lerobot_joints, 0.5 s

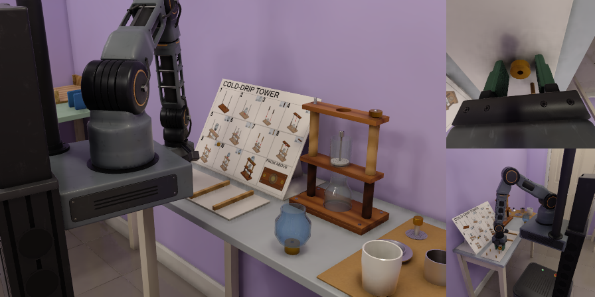R joints -45 52 119 1 9 120, 313 253 22, 0 0 -100, -97 -24 0, 44. Torso joints 548. Base. Camera -277 -985 588, 49 81 -33, 85 -52 -2
{"j1.pos": -45.0, "j2.pos": 52.1, "j3.pos": 118.7, "j4.pos": 0.8, "j5.pos": 9.4, "j6.pos": 120.1, "grip.pos": 47, "t1.pos": 548.5, "forward.pos": 0.0, "left.pos": 0.0, "turn_left.pos": 0.0}

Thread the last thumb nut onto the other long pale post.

{"j1.pos": -45.0, "j2.pos": 52.0, "j3.pos": 118.8, "j4.pos": 0.7, "j5.pos": 9.1, "j6.pos": 120.2, "grip.pos": 1, "t1.pos": 548.5, "forward.pos": 0.0, "left.pos": 0.0, "turn_left.pos": 0.0}
